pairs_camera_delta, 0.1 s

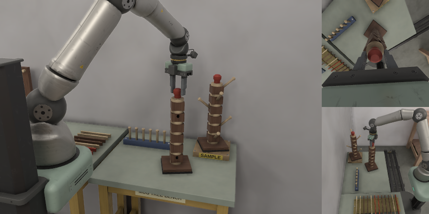R 71 -66 1177, 0 95 32, 71 23 -66, 45. Base. Camera 1391, 1 -95 -32

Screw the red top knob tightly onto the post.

position x=-1 y=+0 z=+1 grip=-3 | base forward=+0 left=+0 turn_left=+0.0
